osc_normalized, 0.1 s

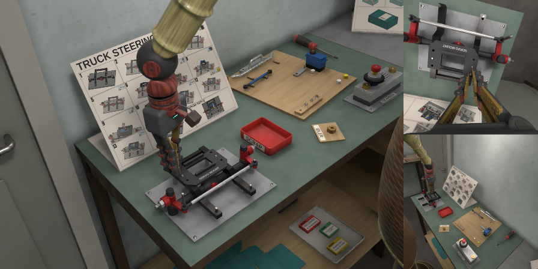R 489 450 957, -1 -1 -100, -34 94 -1, 8. Base. Camera -200 773 1621, 68 -40 -61, -55 -83 -7

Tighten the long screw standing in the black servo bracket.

[0.001, -0.004, 0.000, -0.001, 0.003, -0.266, 0.92, 0.000, 0.000, 0.000]
